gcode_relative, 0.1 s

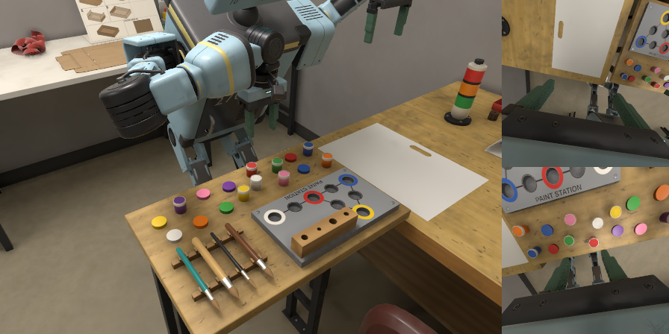R 348 -98 146, 0 0 -100, 0 -100 0, 57. L 367 285 316, 0 0 -100, 0 -100 0, 110. Base. Camera 990 -564 610, -67 45 -59, 56 83 0

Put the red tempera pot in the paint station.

T1 G91 G1 X-2.8 Y-5.7 Z-21.1 A0.0 B0.0 C0.0 S43.7
